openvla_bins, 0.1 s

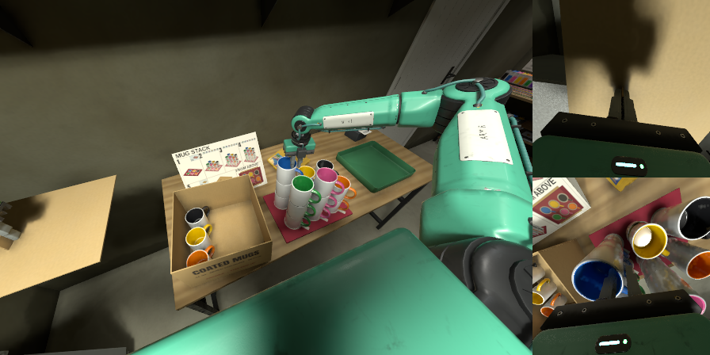R 122 -52 742, -1 66 75, 99 -11 11, 17. L -663 151 460, 0 67 74, 92 -29 26, 2. Base. Head -22 48. Camera 803, 0 -67 -75

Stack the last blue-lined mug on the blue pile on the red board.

128 125 125 128 128 128 40 128 128 128 128 128 128 0 128 128 128 128 128
